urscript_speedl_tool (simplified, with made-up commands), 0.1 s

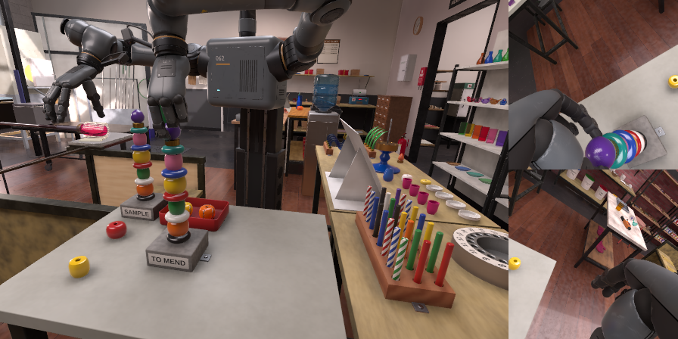R -472 93 729, 0 100 0, -43 0 -90, 96, tips 17 -13 122, 29 106 123, 6 107 125, -18 107 121. L -166 91 544, 6 91 40, -5 -40 91, 18, tips 16 -22 123, 25 -69 125, 6 -45 63, -14 -43 56. Camera 401, 1 31 95, 100 -3 0

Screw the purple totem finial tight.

right: speedl(in_tool([0.000, 0.000, 0.000, 0.00, 0.00, 0.00]), a=5)
right: rq_move(0)
right: set_thumb([0.000, 0.000, 0.000])
right: set_index([0.000, 0.000, 0.000])
right: set_middle([0.000, 0.000, 0.000])
right: set_ring([0.000, 0.000, 0.000])
left: speedl(in_tool([0.006, -0.003, 0.000, 0.14, -0.78, 1.69]), a=5)
left: rq_move(248)
left: set_thumb([0.000, 0.000, 0.000])
left: set_index([0.000, 0.000, 0.000])
left: set_middle([0.000, 0.000, 0.000])
left: set_ring([0.000, 0.000, 0.000])
